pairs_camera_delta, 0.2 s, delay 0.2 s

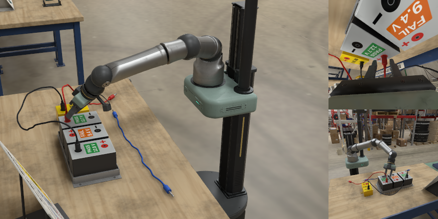R -346 12 1777, -57 57 58, -40 42 -81, 36. Base. Camera 1824, 0 -89 -46

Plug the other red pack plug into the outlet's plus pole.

position x=+54 y=-31 z=+36 rotation rx=-4.5 ry=-7.3 rz=-22.8 | base forward=+0 left=+0 turn_left=+0.0
